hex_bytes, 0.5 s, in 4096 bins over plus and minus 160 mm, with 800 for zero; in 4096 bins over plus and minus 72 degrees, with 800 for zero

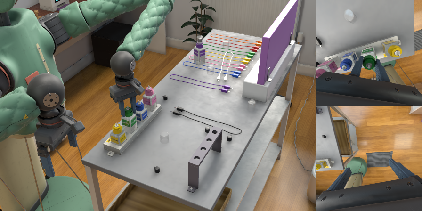R -289 711 783, 0 100 0, -32 0 -95, 110. L -154 882 1215, 0 100 0, -86 0 -51, 34. Base. Camera 998, -3 58 82, 100 4 0

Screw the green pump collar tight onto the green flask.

8008008008008008000008027FF8047FC802E53C58800800800
